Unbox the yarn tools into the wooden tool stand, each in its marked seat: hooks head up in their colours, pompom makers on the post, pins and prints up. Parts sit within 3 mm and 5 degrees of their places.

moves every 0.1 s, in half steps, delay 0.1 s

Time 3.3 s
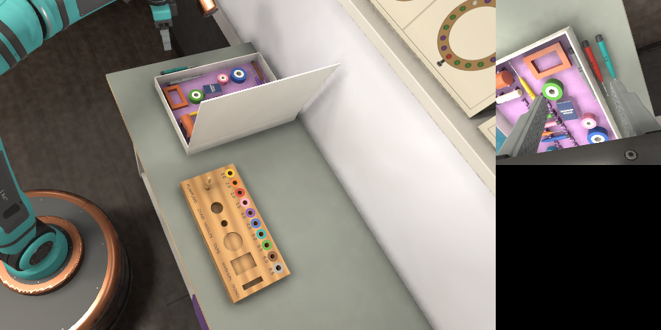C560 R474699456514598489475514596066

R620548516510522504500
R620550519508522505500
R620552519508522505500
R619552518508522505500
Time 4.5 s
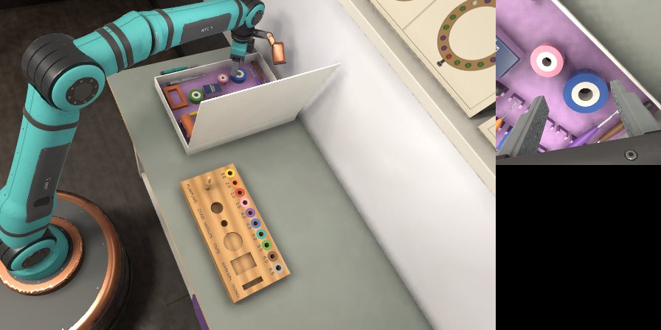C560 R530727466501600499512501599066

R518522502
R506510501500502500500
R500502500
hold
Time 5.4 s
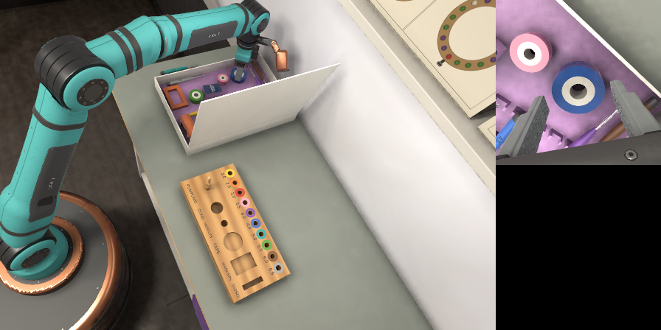C560 R533732467500600500515500599066

R498526499
R498516499
hold
R498498499500500500460
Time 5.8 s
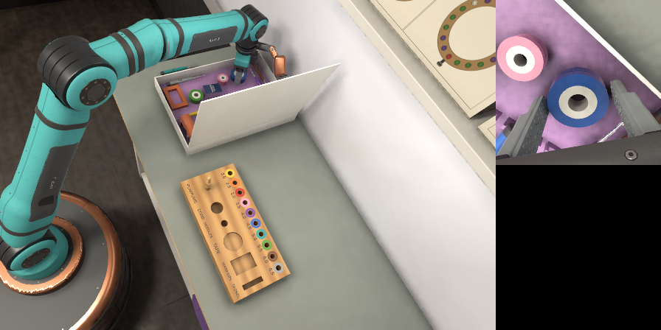C560 R533738467500600500515500599066

R498496499500500500460
R500494500500500500460
R501494498500500500490
R499492497500500500490
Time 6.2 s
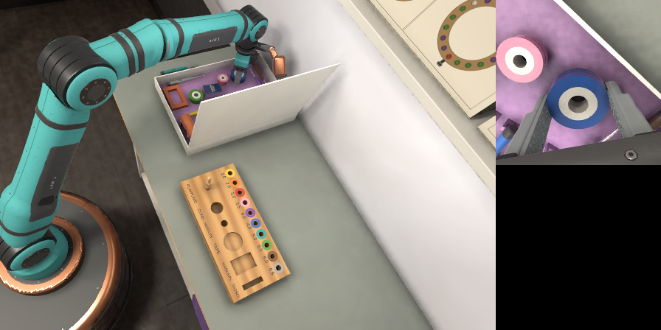C560 R533738467500600500515500599057

R496478495501500498490
R486458491
R467440477502500489500
R446430459503500481500
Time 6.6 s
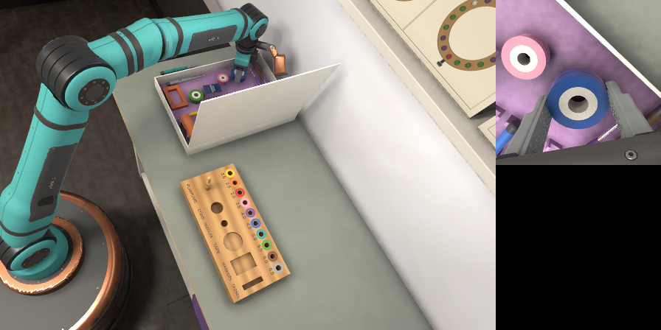C560 R533735467500600500515500599057

R424430441504500472500
R412434426506500468500
R406444417505500465500
R406450413506500464500
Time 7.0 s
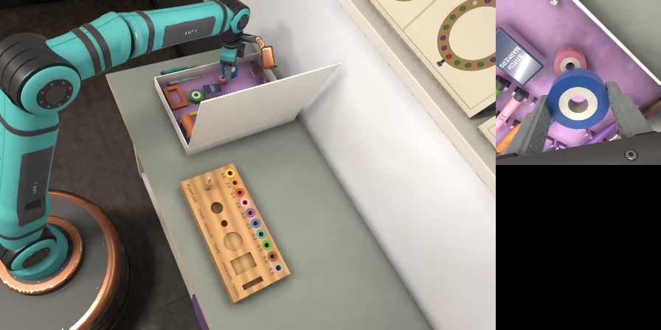C560 R522724458514599502515496599057

R407454407506500464500
R410458403505500465500
R412460400504500467500
R414462396503500469500
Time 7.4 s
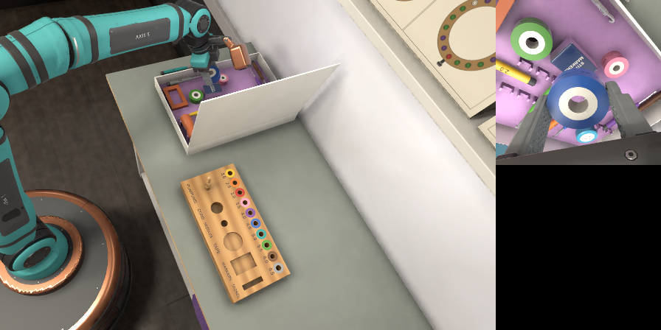C560 R507716443535594506513489598057

R416464393504500472500
R418466390504500472500
R423468386504500474500
R428470382503500476500
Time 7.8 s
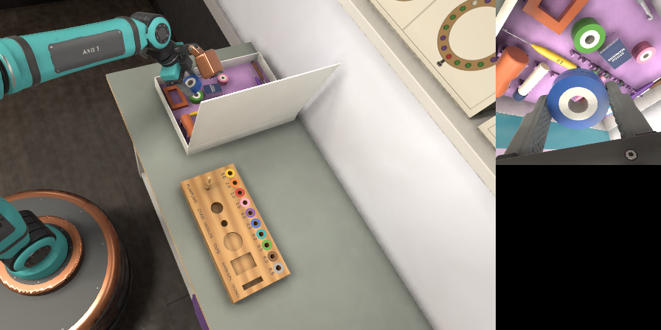C560 R493710425551586508511484598057

R436472377503500481500
R440474373501500484500
R451476368
R460478364
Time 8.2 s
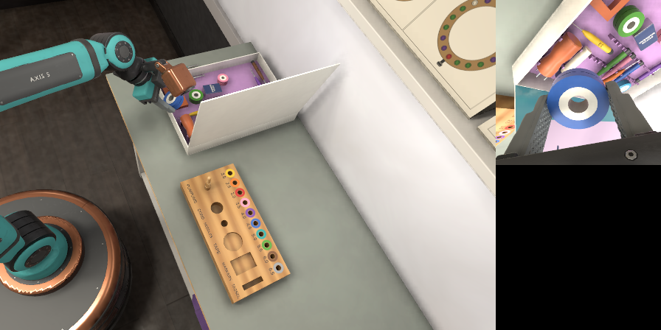C560 R482706404561578510508481598057

R476482362499500502500
R490486362497500508500
R510490372497500517500
R528492383495502523500
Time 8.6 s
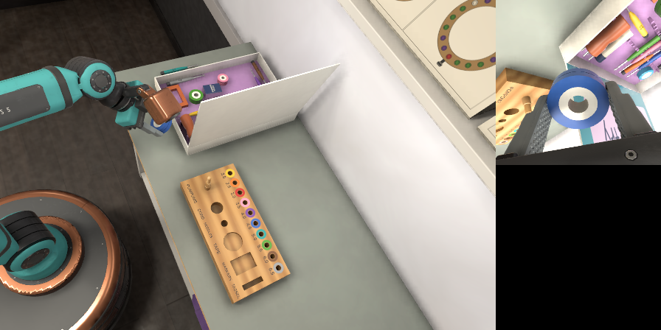C560 R477703381561578511508481598057

R546498397495502530500
R562502409493502538500
R578506421492500542500
R590508436492500547500
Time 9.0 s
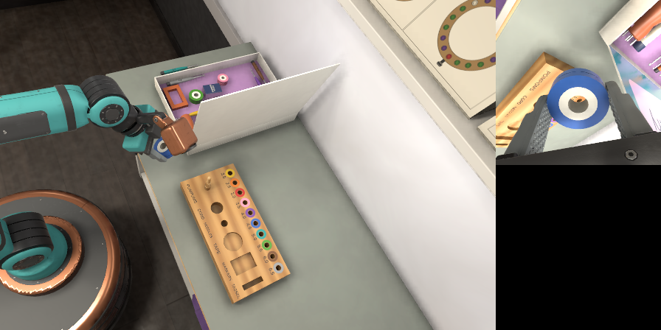C560 R483703363548587508511484598057

R595512451491500549500
R596516463491500549500
R591520475492500547500
R583524484493500541500
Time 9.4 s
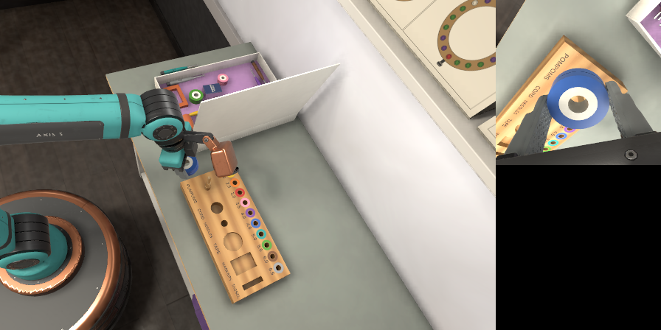C560 R499705354522597504514493599057

R566530492494500532500
R543534496496500521500
R522532499
hold
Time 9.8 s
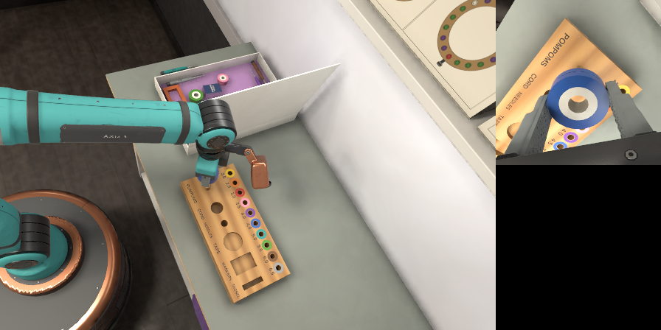C560 R511710352502600500515500599057

hold
hold
hold
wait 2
R499498502
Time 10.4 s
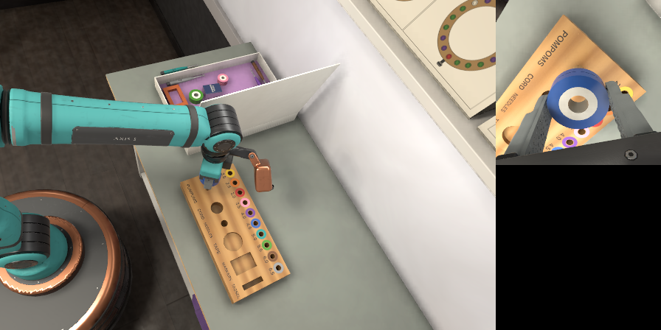C560 R512712352500600500515500599057

R498498503
hold
R497498501
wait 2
R497500498
R497506498
